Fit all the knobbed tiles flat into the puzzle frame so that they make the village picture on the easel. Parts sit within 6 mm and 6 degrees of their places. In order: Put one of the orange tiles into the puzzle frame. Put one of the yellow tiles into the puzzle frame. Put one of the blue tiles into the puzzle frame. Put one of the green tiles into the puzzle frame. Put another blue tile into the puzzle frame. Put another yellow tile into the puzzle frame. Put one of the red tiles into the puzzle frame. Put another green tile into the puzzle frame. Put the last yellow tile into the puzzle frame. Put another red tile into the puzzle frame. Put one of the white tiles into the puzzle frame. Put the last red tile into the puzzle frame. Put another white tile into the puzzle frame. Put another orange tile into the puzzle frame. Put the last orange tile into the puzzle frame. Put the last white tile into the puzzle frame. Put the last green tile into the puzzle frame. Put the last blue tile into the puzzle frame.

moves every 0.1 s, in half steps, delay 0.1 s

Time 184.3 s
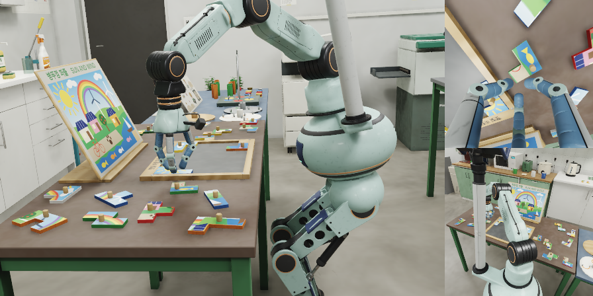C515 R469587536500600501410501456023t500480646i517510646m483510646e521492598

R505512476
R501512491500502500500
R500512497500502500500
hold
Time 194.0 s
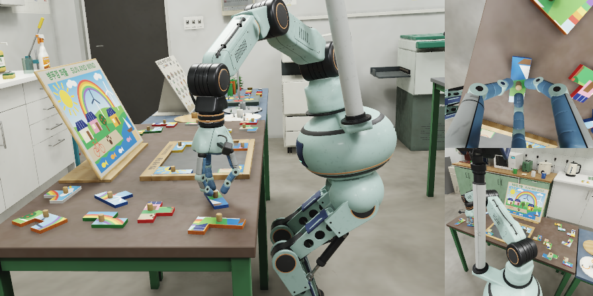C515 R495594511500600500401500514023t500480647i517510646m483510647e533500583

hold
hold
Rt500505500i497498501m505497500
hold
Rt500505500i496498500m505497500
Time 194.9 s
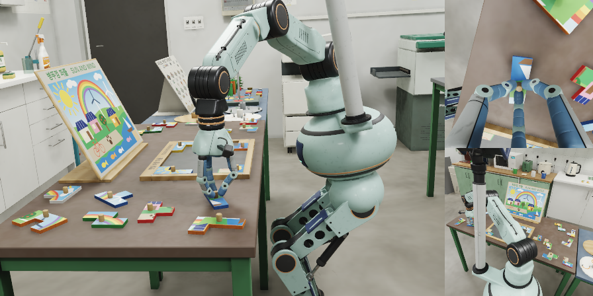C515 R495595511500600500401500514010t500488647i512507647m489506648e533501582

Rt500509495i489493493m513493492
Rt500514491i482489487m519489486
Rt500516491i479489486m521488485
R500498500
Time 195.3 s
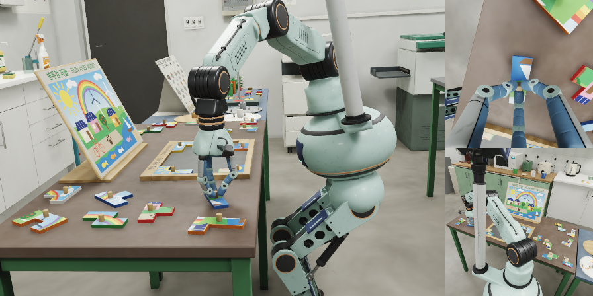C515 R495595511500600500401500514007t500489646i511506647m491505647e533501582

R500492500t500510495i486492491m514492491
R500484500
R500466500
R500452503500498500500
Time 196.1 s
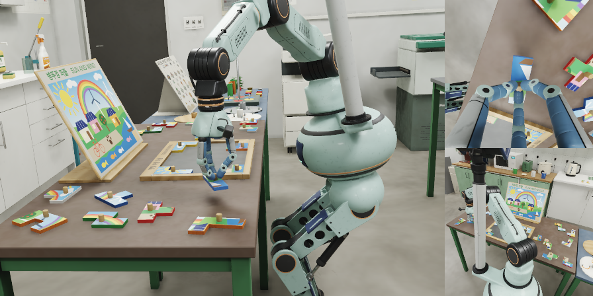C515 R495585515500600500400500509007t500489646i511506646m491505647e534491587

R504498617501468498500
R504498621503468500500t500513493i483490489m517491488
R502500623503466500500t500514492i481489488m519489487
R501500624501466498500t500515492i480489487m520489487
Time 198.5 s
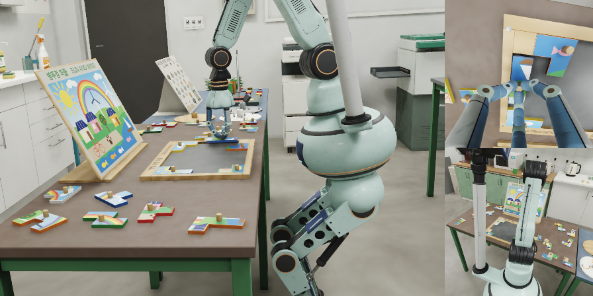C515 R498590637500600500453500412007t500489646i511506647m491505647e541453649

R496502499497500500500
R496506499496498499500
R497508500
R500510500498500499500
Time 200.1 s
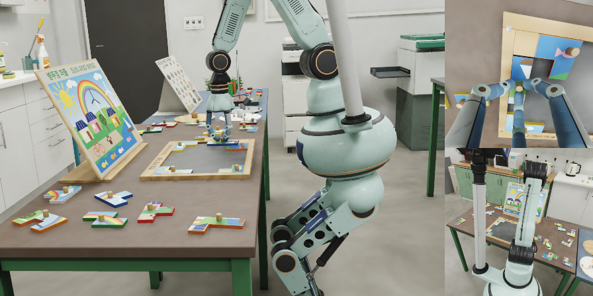C515 R498594637501600497453498412018t500483646i515509646m486508647e538454649

hold
R500492500
R500480500
R499472504500504500500
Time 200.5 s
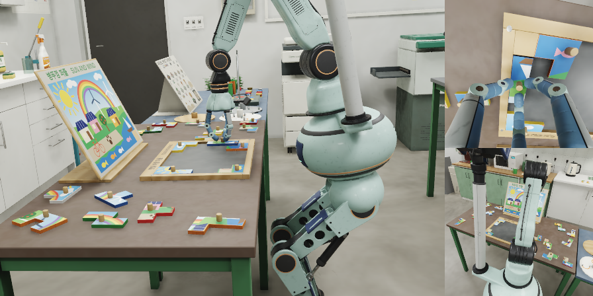C515 R498592637501600497453498412023t500481647i517510647m483510647e539454649

R499470512500510500500
R497476535500522500500
R496488566500542500500
R492498596503558500500
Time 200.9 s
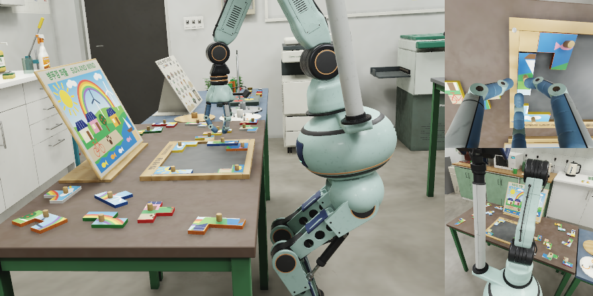C515 R498587642500600497442498418023t500481647i517510647m483510647e544451651

R490500616503566500500
R490500626503570500500
R492502627503570500500
R492502620503568500500
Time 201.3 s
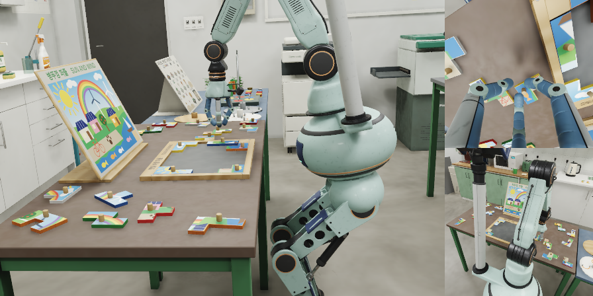C515 R496587668499600498410499457023t500481647i517509647m483510647e544451658

R492500606504562498500
R494504580504550498500
R496512546503530500500
R498514520503514500500
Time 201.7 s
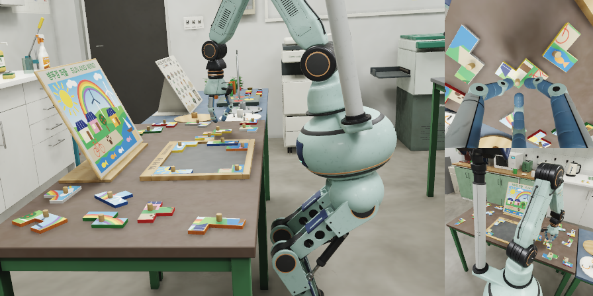C515 R494587688500600499400500497023t500481647i517509647m483510647e540454665

R498512506
R500508500500500500500
R501504498
hold
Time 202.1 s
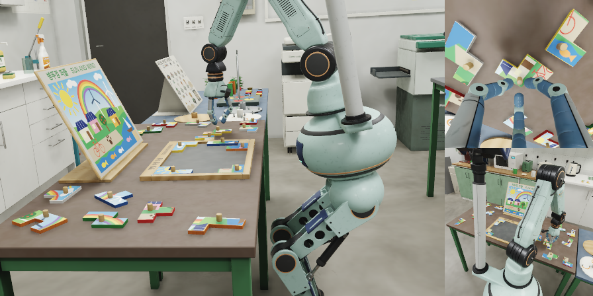C515 R494590689500600500400500501023t500481647i517509647m483510647e538455667

hold
R498504499
R500510497
R500516497
R500520497
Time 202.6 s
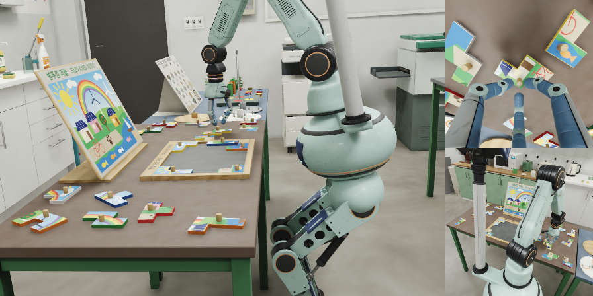C515 R494591689500600500400500501023t500481647i517509647m483510647e537456667

R498520499
R500516500
hold
R500502500
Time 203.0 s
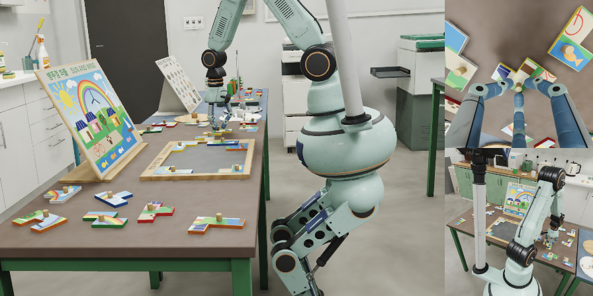C515 R494595689500600500400500501023t500481647i517509647m483510647e534458668

hold
hold
Rt500505500i495498500m505497500
hold
Rt500505500i495498500m505497500
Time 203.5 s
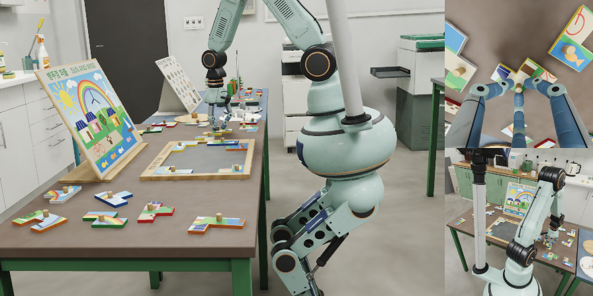C515 R494595689500600500400500501021t500482647i516509647m484510647e534458668

Rt500505500i495497500m505497500
Rt500505500i495497500m505497500
Rt500503500i495497500m503498500
Rt500504498i495497497m506496497
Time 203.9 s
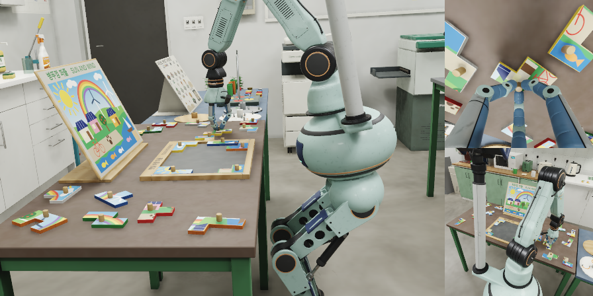C515 R494595689500600500400500501009t500488647i511506648m489507648e534458668

Rt500510494i487492491m514492491
Rt500516491i481489486m521488485
Rt500516491i480489486m521488485
R500496500m520488486
R500490500
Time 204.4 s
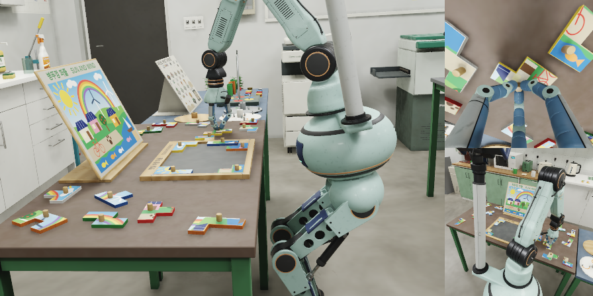C515 R494595689500600500400500501006t500489646i510506646m491506647e534458668

R500474500
R500456500
R501450488500490500500
R500460470500476500500
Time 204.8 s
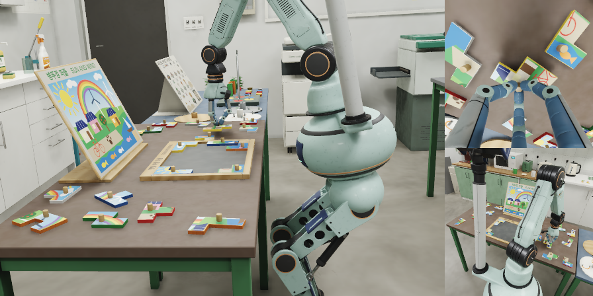C515 R494589689500600500400500501006t500489646i509506646m491506647e538455667

R498476442500456500500
R497490409501434498500
R497498384501420498500
R496500373498414499500
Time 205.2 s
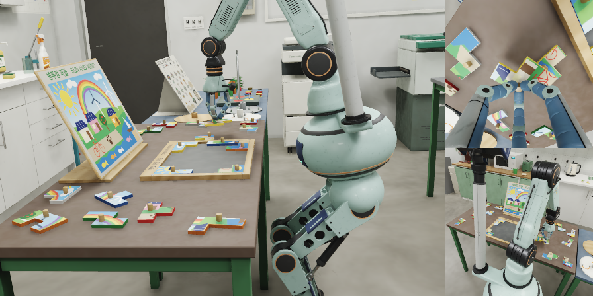C515 R494583679500600500403500476006t500489646i509506646m491506647e544451661

R497500372498414499500
R497500367498412499500
R497502367497414500500
R496502369497414500500
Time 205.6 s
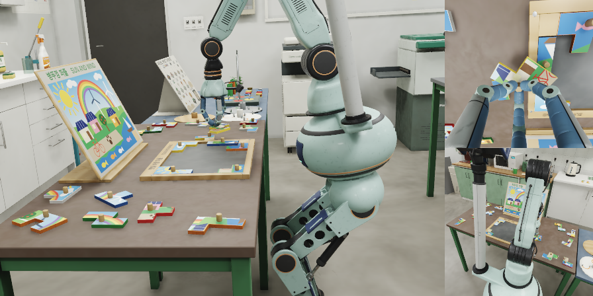C515 R493583648500600501445501417006t500489646i509506646m491506647e545451653

R496500369498412499500
R496500369498412499500
R497502367498412499500
R498502370498414499500
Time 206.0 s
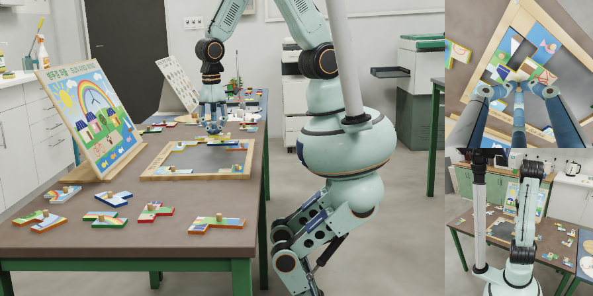C515 R492583619500600501509501400006t500489646i509506646m491506647e541453644

R497500367497412498500
R496500369496412499500
R495502370497414500500
R496502369500414500500
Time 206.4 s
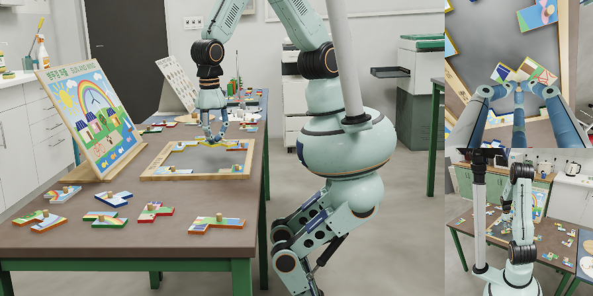C515 R492583591500600501569500427006t500489646i509506646m491506647e536458631

R498502377498416499500
R498502394497424500500
R498510424497442500500
R500524456497466500500
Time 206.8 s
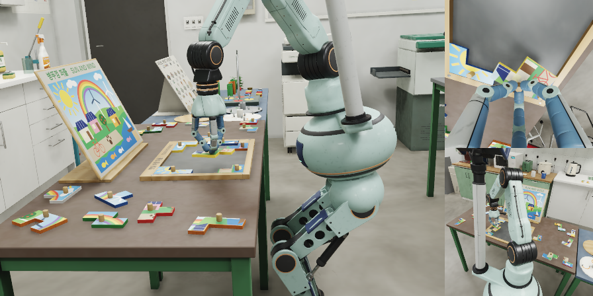C515 R491584564500600501598500481006t500489646i509506646m491506647e533466617

R499532482497486500500
R498528496
R500520500500498500500
R500508500
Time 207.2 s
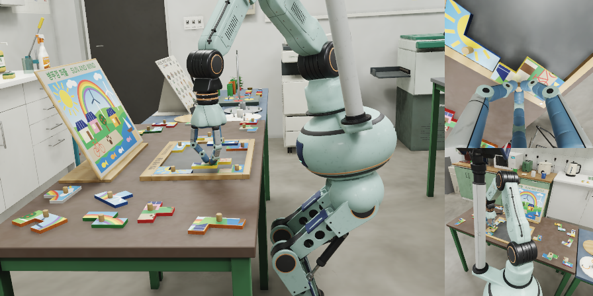C515 R491589558500600500600500498006t500489646i509506646m491506647e531470612

hold
hold
R499502504498502499500i481489487m519487486
R497504508500504497500
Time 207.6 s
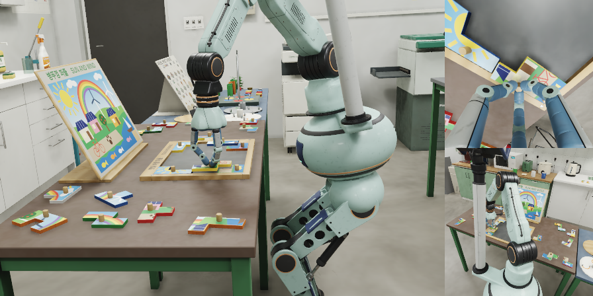C515 R491590558500600500600500499006t500489646i509506646m491506647e530471611

R498506506
R499506502
R500508500
R500510500
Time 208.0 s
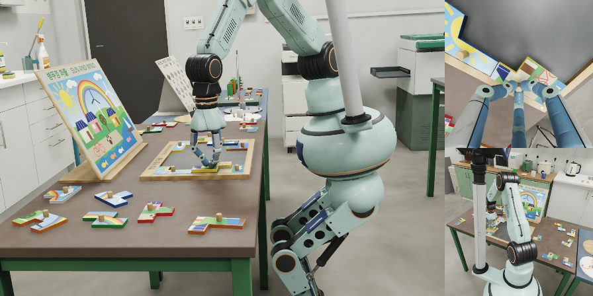C515 R491592559501600500600499497006t500489646i509506646m490505647e530471612

R501510498500502500500
R501510496
R501506496
hold
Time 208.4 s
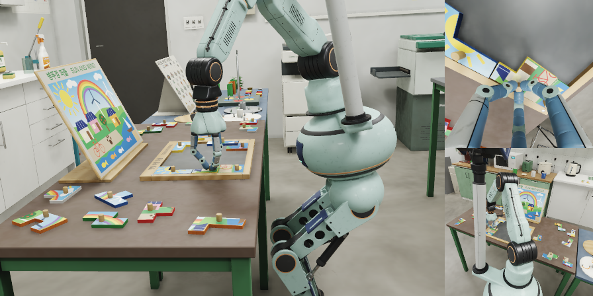C515 R491594559501600500600499496006t500489646i510506646m490505647e529473611

hold
Rt500508496i490494494m510493494
Rt500499500i499500500m501500500
Rt500498500i502501500m498501500
Rt500496500i503502500m497502500
Rt500493500i506504500m493504500
Ri506504500m494504500
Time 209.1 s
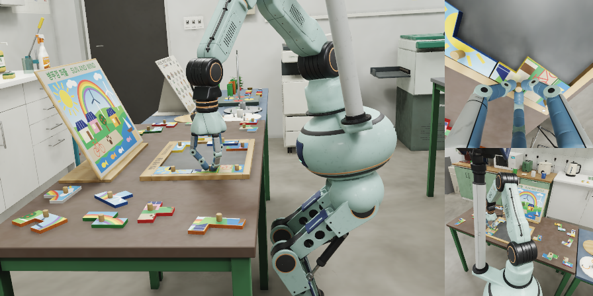C515 R491594559501600500600499496010t500486647i511506647m489507647e529473610

Rt500497500i504502500m496502500
hold
R498492499
R500480500
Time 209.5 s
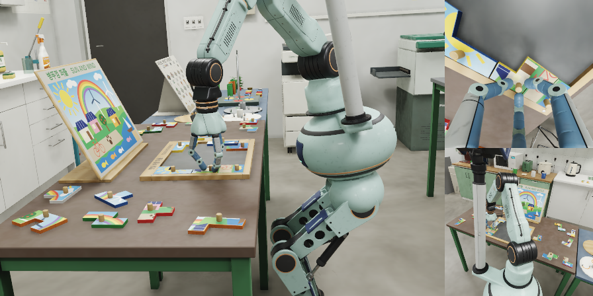C515 R491594559501600500600499496023t500480647i517510647m483510647e529473610

R499470504500502500500
R497468510500504500500
R489476532500510500500
R481490560501518498500
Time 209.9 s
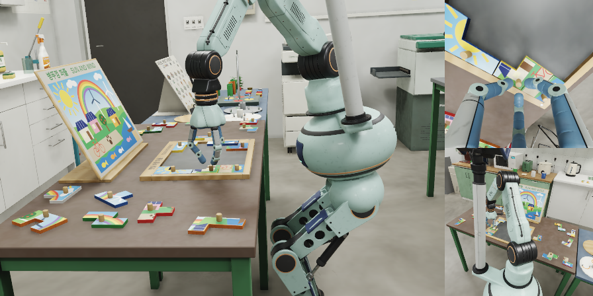C515 R491588560501600500600499495023t500480647i517510647m483510647e531470613

R473496589501524498500
R469500608500526500500
R467500617500528500500
R464500617500528500500
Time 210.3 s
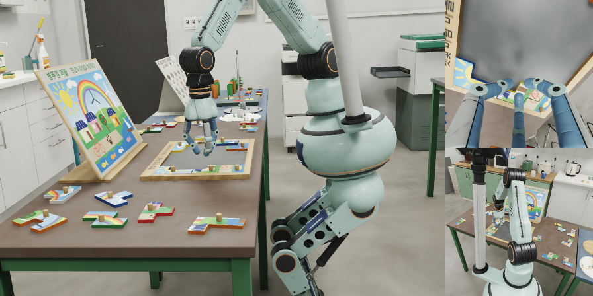C515 R485587578501600499598498478023t500480647i517510647m483510647e530465623

R464500617502528501500
R464500617502528501500
R464498617502528501500
R466500619503528500500
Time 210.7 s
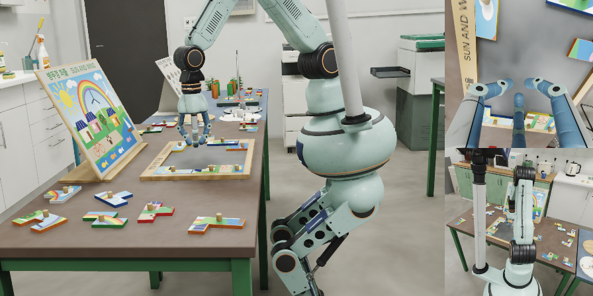C515 R478587600501600499592498460023t500480647i517510647m483510647e529462635

R466500619503528500500
R464500617502530501500
R464500617502528501500
R464500617503528500500
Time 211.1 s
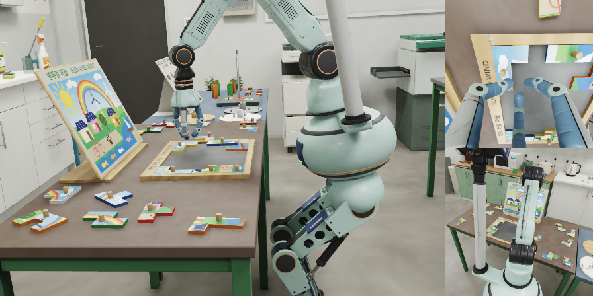C515 R471587626501600499581498441023t500480647i517510647m483510647e527461646

R464500617503528500500
R464500617502530501500
R467500617502528501500
R466500619502528501500
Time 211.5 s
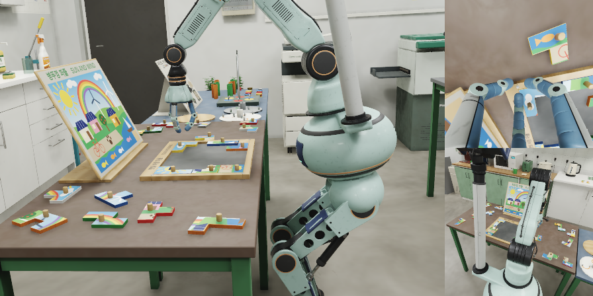C515 R463587652501600499566498425023t500480647i517510647m483510647e524464656

R465500616503528500500
R465500616503528500500
R464500617502528501500
R465500616502528501500
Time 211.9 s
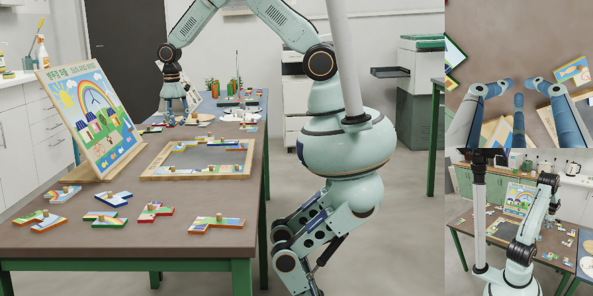C515 R455587678501600499548499412023t500480647i517510647m483510647e519469666

R467500617502530501500
R466502619502530501500
R465502616503528500500
R465500616503528500500
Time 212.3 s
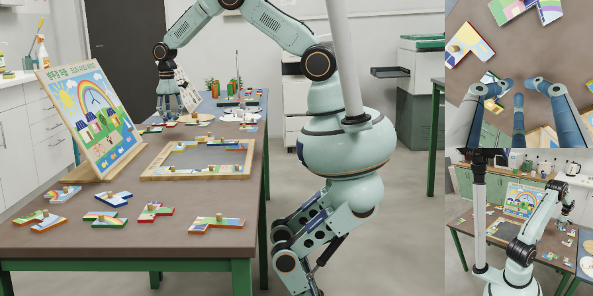C515 R446587708500600499524499403023t500480647i517510647m483510647e514479678

R467500610502528501500
R472500596502524501500
R480504572502518501500
R488512541502512501500
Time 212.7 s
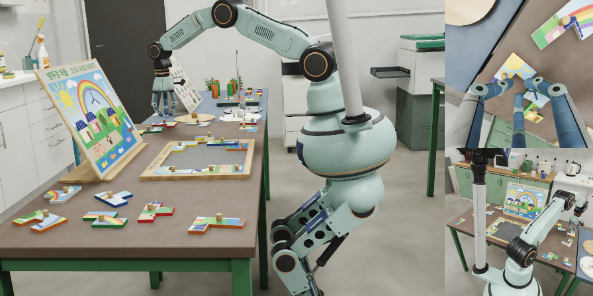C515 R439587732501600499504499400023t500480647i517510647m483510647e509494691

R493514517502506501500
R496512505
R500510500
hold
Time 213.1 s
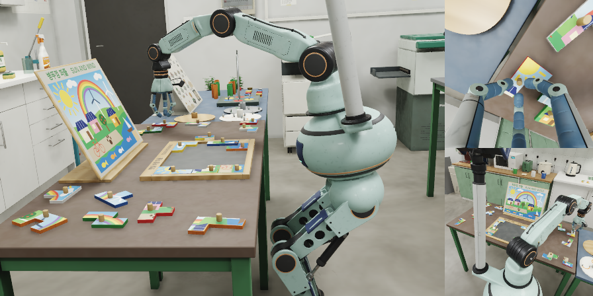C515 R437589737500600500498500400023t500480647i517510647m483510647e507500694

hold
hold
R498504499
R496508495
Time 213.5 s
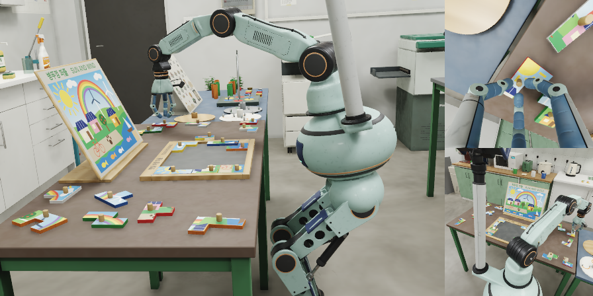C515 R437590737500600500498500400023t500480647i517510647m483510647e507500694

R496516495
R498520496
R498518499
R500514500
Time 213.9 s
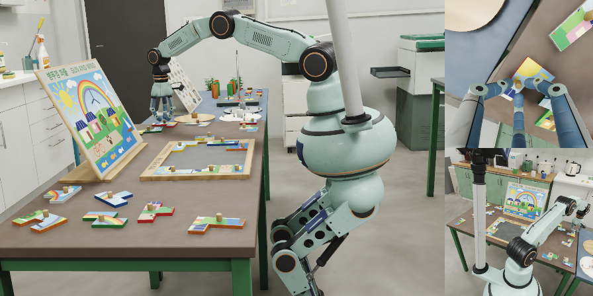C515 R436594736500600500498500400023t500480647i517510647m483510647e507501694

R500508500
hold
hold
R500500500t500505500i495498500m505497500
hold
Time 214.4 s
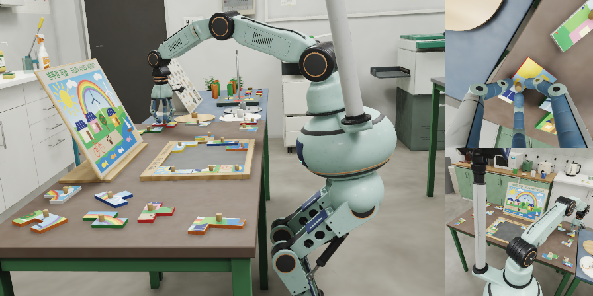C515 R436595736500600500498500400023t500481647i517510647m483510647e506502694

Rt500505500i495497500m505497500
Rt500505500i495497500m505497500
Rt500505500i495497500m505497500
Rt500501500i495497500
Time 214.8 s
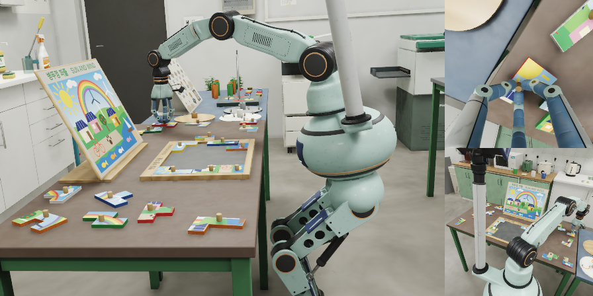C515 R436595736500600500498500400010t500487647i511507647m489506648e506502694

Rt500504498i495497497m506497497
Rt500510494i488493491m514492491
Rt500516491i481489486m520489486
Rt500517491i480489486m521488485
hold
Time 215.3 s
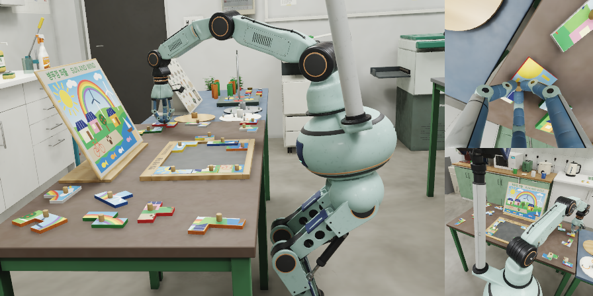C515 R436595736500600500498500400007t500488646i510506646m490505647e506502694

R500492500m520488486
R500482500
R500466500
R502452497500502500500
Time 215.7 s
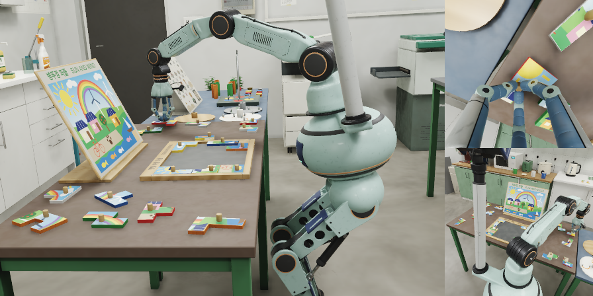C515 R436593736500600500498500400006t500489646i510506646m491505647e507501694

R504454481500512500500
R509468460500524500500
R516482427500542500500
R521494399498556499500
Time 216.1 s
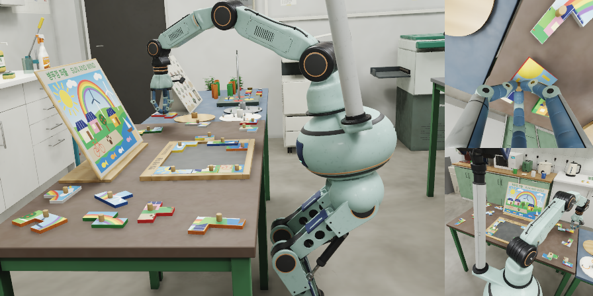C515 R438584730500600500484500401006t500489646i510506646m491505647e509494691

R526498383498562499500
R528500377498566499500
R527500374497566500500
R526500376497566500500
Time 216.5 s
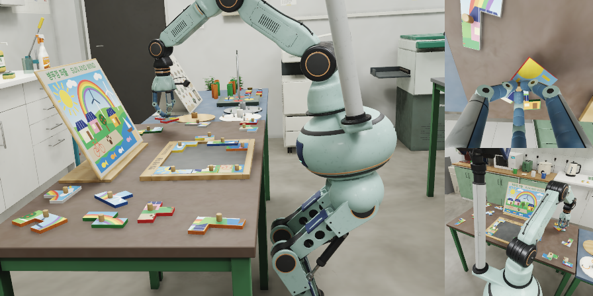C515 R444584704500600500440500420006t500489646i510506646m491505647e513479678

R529500375498566499500
R527500374498566499500
R527498374498566499500
R527500374497566500500
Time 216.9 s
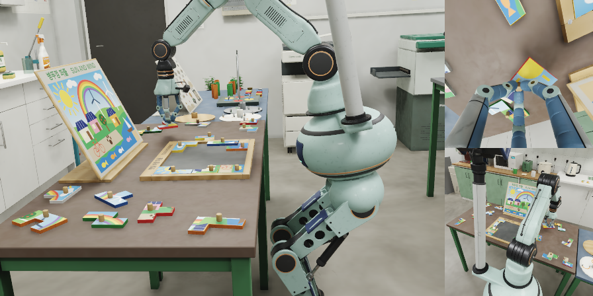C515 R449584680500600501412500453006t500489646i510506646m491505647e518470665

R528500377497566500500
R528500377498566499500
R527500374498566499500
R526500376497566500500
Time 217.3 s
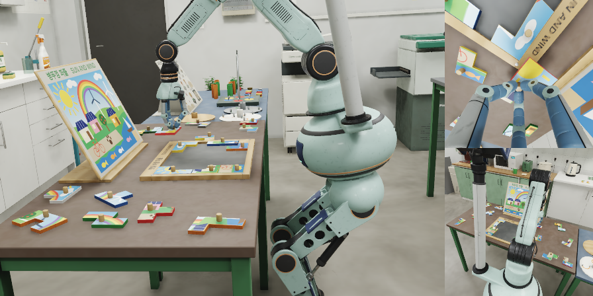C515 R457584649500600501400500507006t500489646i510506646m491505647e522465654

R526500376497566500500
R528500377497566500500
R526500376497566500500t500515492i481488487
R527500374496566499500
